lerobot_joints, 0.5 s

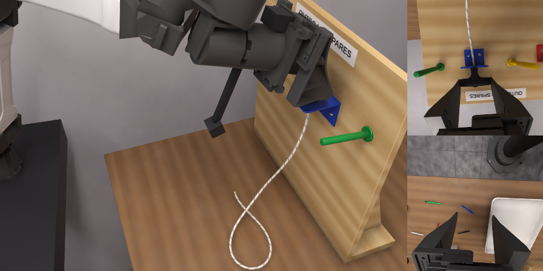R joints 0 27 93 59 91 -3, 399 -301 81, 1 -1 -100, -7 100 -1, 75. L joints 28 18 82 12 124 15, 579 118 302, 94 13 -32, -14 99 -2, 64. Camera 325 -321 644, 16 72 -68, 97 -22 -1
{"right_j1.pos": 0.5, "right_j2.pos": 26.6, "right_j3.pos": 93.4, "right_j4.pos": 59.4, "right_j5.pos": 90.6, "right_j6.pos": -3.3, "right_grip.pos": 100, "left_j1.pos": 28.4, "left_j2.pos": 18.4, "left_j3.pos": 81.8, "left_j4.pos": 12.3, "left_j5.pos": 124.1, "left_j6.pos": 14.5, "left_grip.pos": 85}

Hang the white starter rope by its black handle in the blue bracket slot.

{"right_j1.pos": 0.5, "right_j2.pos": 26.6, "right_j3.pos": 93.4, "right_j4.pos": 59.4, "right_j5.pos": 90.6, "right_j6.pos": -3.3, "right_grip.pos": 100, "left_j1.pos": 28.4, "left_j2.pos": 18.4, "left_j3.pos": 82.1, "left_j4.pos": 12.1, "left_j5.pos": 124.1, "left_j6.pos": 14.5, "left_grip.pos": 100}
